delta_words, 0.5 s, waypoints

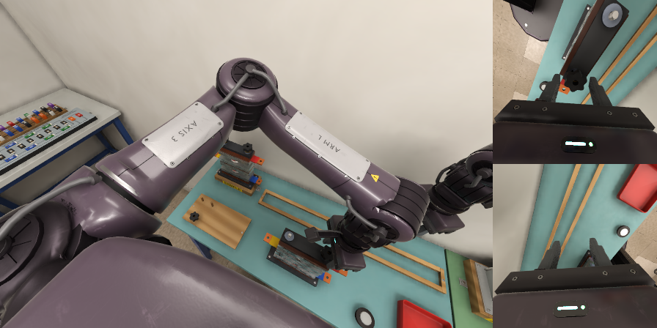R 448 514 204, 0 100 0, 2 0 -100, 52. L 223 540 133, 0 100 0, 9 0 100, 51. Base. Camera 779, 0 77 64, 100 0 0

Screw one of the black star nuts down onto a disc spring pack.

R right 0 L away 1 cw 16 close 23 B500500500
